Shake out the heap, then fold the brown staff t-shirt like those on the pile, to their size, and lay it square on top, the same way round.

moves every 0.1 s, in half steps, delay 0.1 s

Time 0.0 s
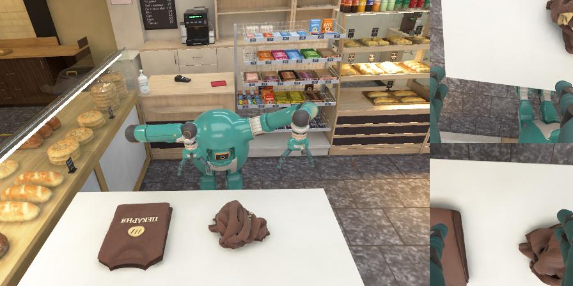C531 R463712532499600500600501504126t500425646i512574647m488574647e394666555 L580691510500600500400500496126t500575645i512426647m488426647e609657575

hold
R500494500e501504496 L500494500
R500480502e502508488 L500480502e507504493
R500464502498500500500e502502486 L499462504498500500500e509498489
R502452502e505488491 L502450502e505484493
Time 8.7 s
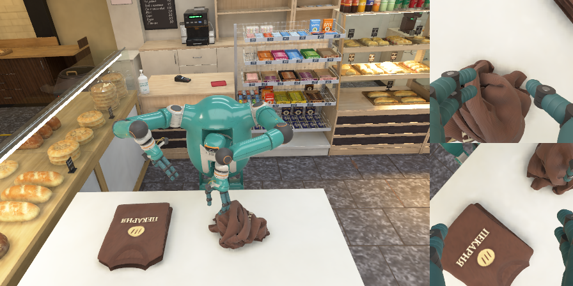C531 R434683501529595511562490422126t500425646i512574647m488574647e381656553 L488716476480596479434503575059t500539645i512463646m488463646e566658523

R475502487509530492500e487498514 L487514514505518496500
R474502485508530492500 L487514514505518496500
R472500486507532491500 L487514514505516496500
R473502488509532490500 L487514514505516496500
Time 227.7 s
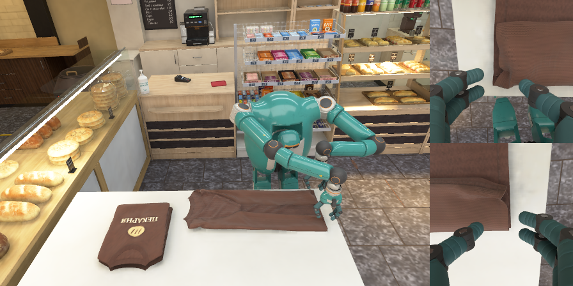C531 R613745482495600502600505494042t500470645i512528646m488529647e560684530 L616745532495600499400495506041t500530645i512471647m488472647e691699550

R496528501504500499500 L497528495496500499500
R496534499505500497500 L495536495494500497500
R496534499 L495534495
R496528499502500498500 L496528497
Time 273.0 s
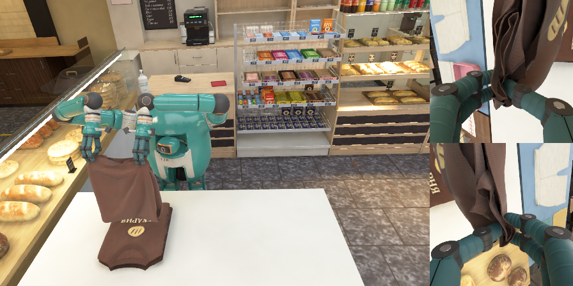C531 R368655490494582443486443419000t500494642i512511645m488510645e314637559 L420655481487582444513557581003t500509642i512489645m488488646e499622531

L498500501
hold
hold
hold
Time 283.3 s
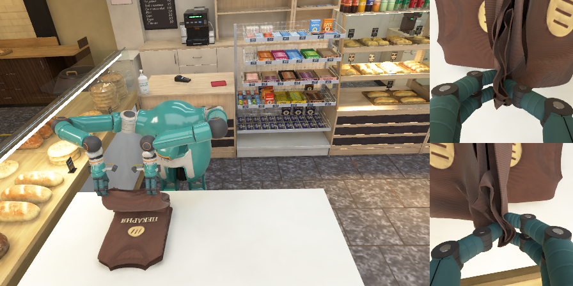C531 R365707498503598479501479402000t500494642i512510645m488510645e307653559 L419710498496598479499521598002t500509643i512490645m488488645e495645519

hold
L501498502
hold
hold
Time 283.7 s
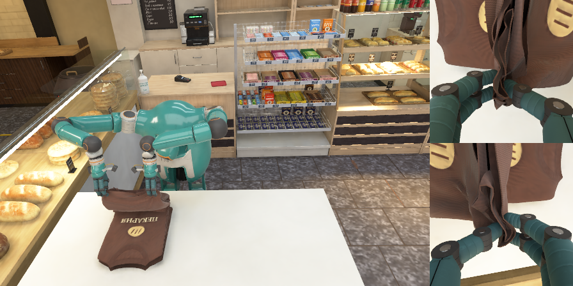C531 R365707498503598479501479402000t500494642i512510645m488510645e307653559 L419710498496598479499521598002t500509643i512490645m488488645e495645519

hold
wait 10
R502506477 L501506478e497500502
R504512453499498498500 L504512457497498499500
R505516443497498499500 L505514447
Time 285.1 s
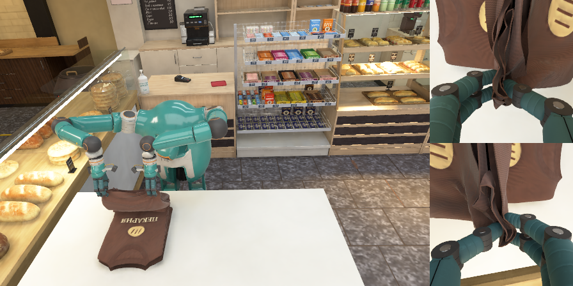C531 R365708494504598479501479402000t500494642i512510645m488510645e309654556 L419711495497598479499521598002t500509643i512490645m488488646e494645519

R503518444498498501500 L505516447499498498500
R503514444498498501500 L505512447497498499500
R504514446497498499500 L505510450
R504514446497498499500 L505512450498498501500
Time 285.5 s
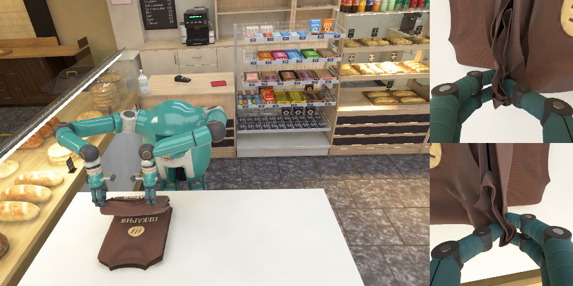C531 R366711482504598478502478402000t500494642i512510645m488510645e314657549 L420714484497597478497522597002t500509643i512490645m488488646e493649518

R504514446498498501500 L505514450497496499500
R504514446498496501500 L506514449
R502514450496498500500e524506474 L504512453497498499500
R502508468 L504506472
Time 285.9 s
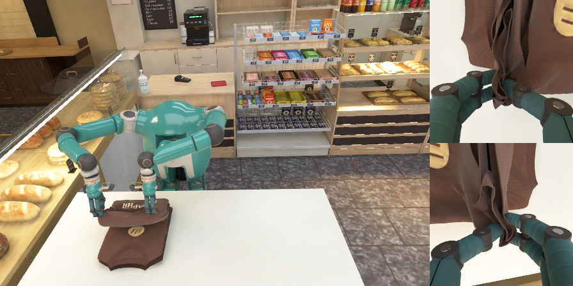C531 R367715470505597477504477403000t500494642i512510645m488510645e319660542 L421717473498597477495523597002t500509643i512490645m488488646e490653517

L502502492
hold
hold
hold
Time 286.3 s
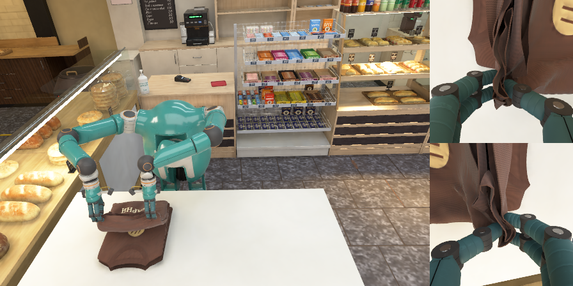C531 R367715468505597476504476403000t500494642i512510645m488510645e320660541 L421717470498597476495524597002t500509643i512490645m488488646e490653517

hold
L499500498
L499500498
hold
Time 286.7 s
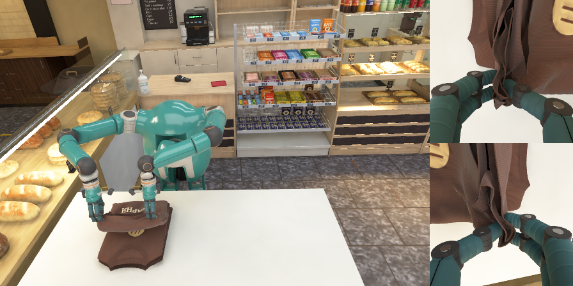C531 R367715467505597476504476403000t500494642i512510645m488510645e320660541 L421717470498597476495524597002t500509643i512490645m488488646e489653517

hold
hold
R497484530 L498484527
R496468559 L496470554500502500500
R495458571500502500500 L496460566498504501500
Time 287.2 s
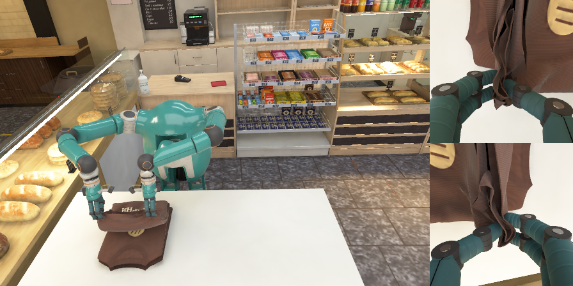C531 R367712473504597475504475403000t500494642i512510645m488510645e316658545 L420714475498597476496524597002t500509643i512490645m488488646e491650517

R496460570502504499500 L496462566
R497462568 L497464563502502499500
R496462566502502499500 L496464561503502501500
R495460569500502500500 L496462561501504502500
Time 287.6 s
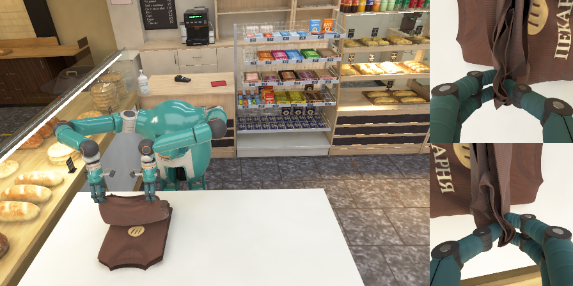C531 R366703488504597476502476403000t500494642i512510645m488510645e310653555 L420706490497597476498524597002t500509643i512490645m488488646e495643519

R496460570500504500500 L495462564500504500500
R498460565 L496462559e502464515
R500458557503502501500 L499460552502502499500
R500456554503502501500 L500458549
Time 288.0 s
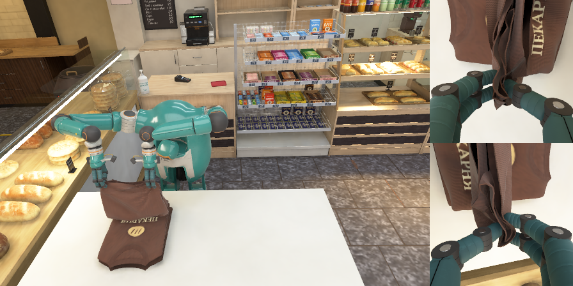C531 R365695503503597475500475403000t500494642i512510645m488510645e306649564 L419698502497597475500525597002t500509643i512490645m488488646e496636523

R500456554502504499500 L500458549502504499500
R499456555e491476539 L498458550500504500500
R500456557500502500500 L498458550
R500456557 L498458550500502500500
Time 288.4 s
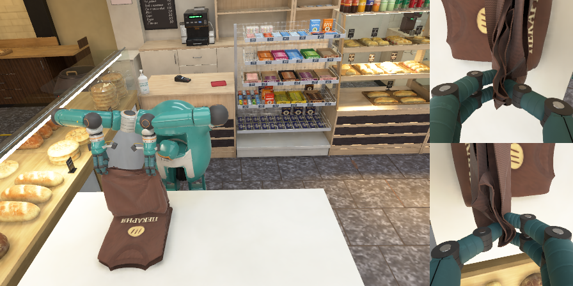C531 R365685515503597475498475403000t500494642i512510645m488510645e304644572 L419689513496597475502525597002t500509643i512490645m488488646e497630525

R500456554502502499500 L500458549500504500500
R500458554502504499500 L500460549
R500460554 L501462547502502499500
R500474538 L499474533502502499500e499478514
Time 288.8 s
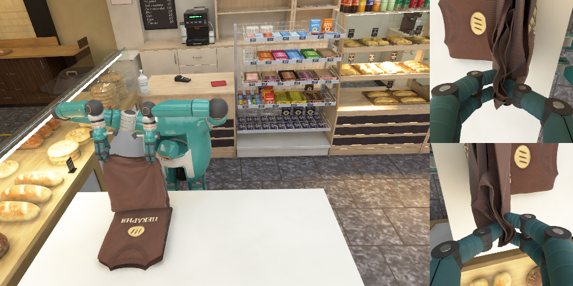C531 R365676527503597475496475403000t500494642i512510645m488510645e303641578 L419680524496597475504525597002t500509643i512490645m488488646e496624529

R501488521 L500488519
R502496511 L500496512
R501498509 L502498511
R500498507 L500498507
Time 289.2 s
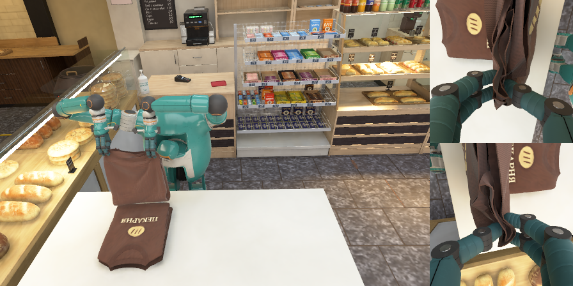C531 R365674530503597476496476403000t500494642i512510645m488510645e303641580 L419679528496597476504524597002t500509643i512490645m488488646e496622530

L499498503
hold
R499502498 L500502500
R500516500 L500516500
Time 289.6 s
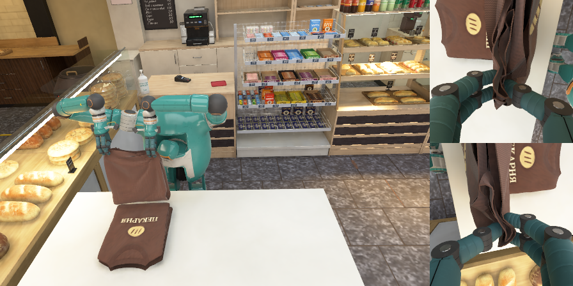C531 R365674530503597476496476403000t500494642i512510645m488510645e303641581 L419678528496597476504524597002t500509643i512490645m488488646e496622530

R501532502 L501532502
R501540502 L501540502
R500540496 L499540498
R498542478 L499542479
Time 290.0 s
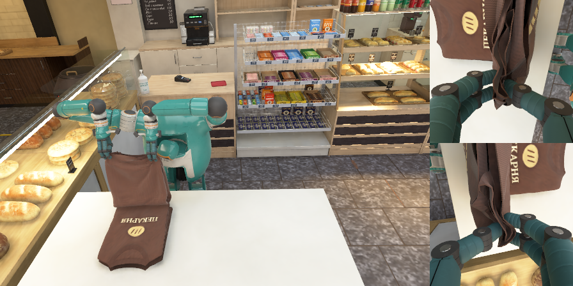C531 R365682530502597476495476403000t500494642i512510645m488510645e302642582 L419686528496597476504524597002t500509643i512490645m488488646e496625528

R500544458503500501500 L501544460503500501500
R501544448 L500542451503498501500
R500544446502498499500 L502542450e503526486
R499544449500498500500 L501542452e502524487
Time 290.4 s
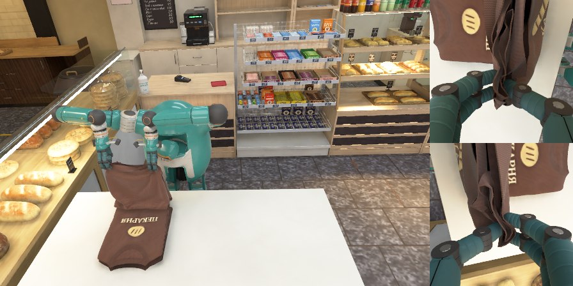C531 R365692520503597478496478403000t500494642i512510645m488510645e303646575 L419696518496597477503523597002t500509643i512490645m488488646e496632524

R500544451500498500500e510514463 L501542452502500499500
R502544450e510512466 L500544451503498501500
R499542449501498502500 L500542451
R499544449503498501500 L503542451502498499500
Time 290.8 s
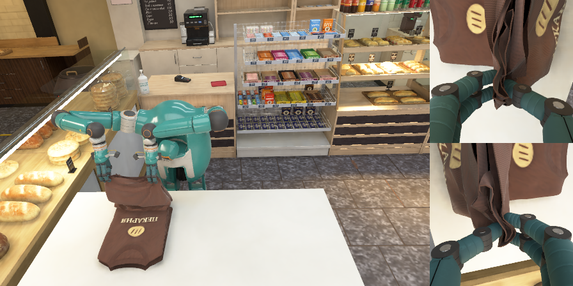C531 R365702509503598479497479402000t500494642i512510645m488510645e305649567 L419705508496598479502521598002t500509643i512490645m488488645e496639521

R501542448 L503538451
R501536445 L502534450
R504528441497498499500 L504526446498498501500
R504524439496496500500 L505522443496496500500
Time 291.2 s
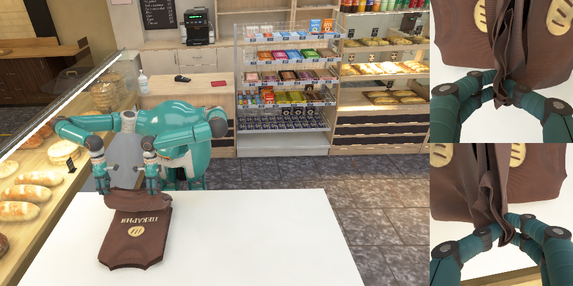C531 R366709497504598479498479402000t500494642i512510645m488510645e308654558 L420712497496598479501521598002t500509643i512490645m488488646e496645519

R504524439 L505522443
R503524440498498501500 L505522443497498499500
R504524439497496499500 L506522445497498499500
R504522439496496500500 L506522445496496500500
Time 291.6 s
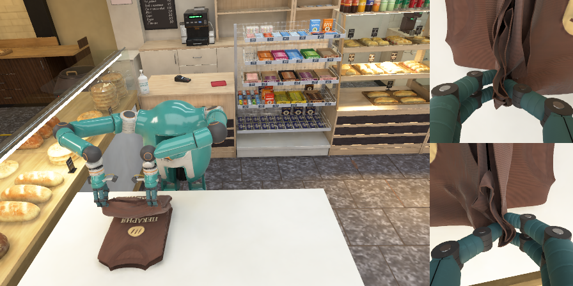C531 R367715484504597478501478403000t500494642i512510645m488510645e312658550 L420717484497597477499523597002t500509643i512490645m488488646e494650517

R503522444e523510469 L505520447
R501514464 L503512467
hold
hold
